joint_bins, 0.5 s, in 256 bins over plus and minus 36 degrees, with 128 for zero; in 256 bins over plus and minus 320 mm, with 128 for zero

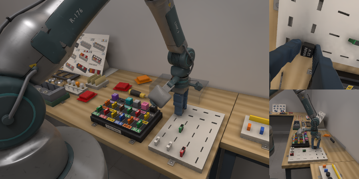R joints 35 50 102 0 30 -103, 479 -314 16, -2 1 -100, -93 37 2, 33. Torso joints 287. Base. Camera -175 -318 504, 84 24 -49, 23 -97 -9

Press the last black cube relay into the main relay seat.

128 128 128 128 129 128 7 128 128 128 128
